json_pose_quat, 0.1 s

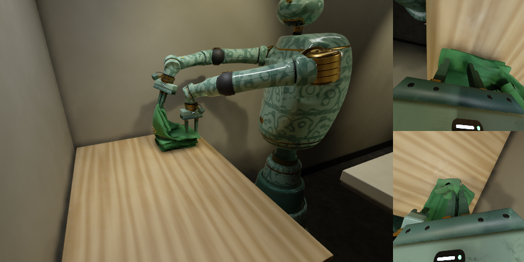R 657 -80 246, 32 13 -94, 86 -45 23, 5. L 495 -78 105, 0 0 -100, 90 43 0, 42. Base. Camera 446 970 560, 2 -92 -40, -100 -2 0
{"right": {"position": [0.657, -0.080, 0.246], "rotation": [0.030, 0.835, 0.522, 0.175], "gripper": 0.005}, "left": {"position": [0.495, -0.078, 0.105], "rotation": [0.002, 0.532, 0.847, -0.001], "gripper": 0.042}, "base": [0.000, 0.000, 0.000]}

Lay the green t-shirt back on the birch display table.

{"right": {"gripper": 0.007}, "left": {"position": [0.497, -0.078, 0.095], "rotation": [0.004, 0.532, 0.847, -0.001]}}
